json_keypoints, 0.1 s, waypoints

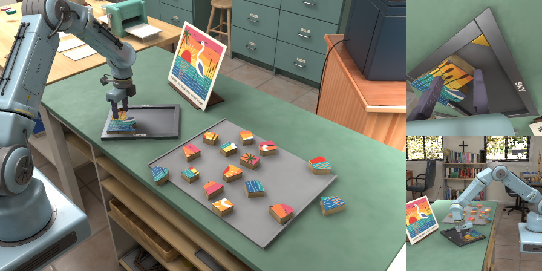R 548 221 35, -12 -5 -99, 92 38 -13, 53. Base. Camera -91 -781 754, 58 56 -59, 69 -73 -1
{"arm": {"points": [563.1, 227.1, 153.8, 515.0, 207.9, 39.6, 581.6, 235.1, 30.0]}, "base": [0.0, 0.0, 0.000]}

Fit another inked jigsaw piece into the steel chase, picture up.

{"arm": {"points": [563.2, 227.1, 153.8, 516.0, 208.3, 39.5, 580.6, 234.7, 30.2]}, "base": [-0.1, 0.3, 0.000]}
